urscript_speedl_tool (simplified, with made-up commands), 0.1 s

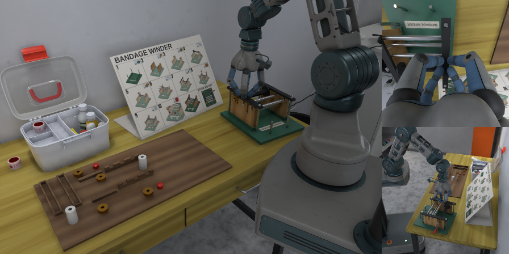R 193 488 1038, 0 100 0, -97 0 25, 17, tips 0 -17 156, 19 0 156, 0 19 156, -18 0 155. Base. Camera 624, 0 52 85, 100 0 0

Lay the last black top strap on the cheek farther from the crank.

speedl(in_tool([0.001, 0.001, 0.013, 0.00, 0.00, 0.00]), a=5)
rq_move(252)
set_thumb([0.000, 0.000, 0.000])
set_index([0.000, 0.000, 0.000])
set_middle([0.000, 0.000, 0.000])
set_ring([0.000, 0.000, 0.000])
set_base([0.000, 0.000, 0.00])
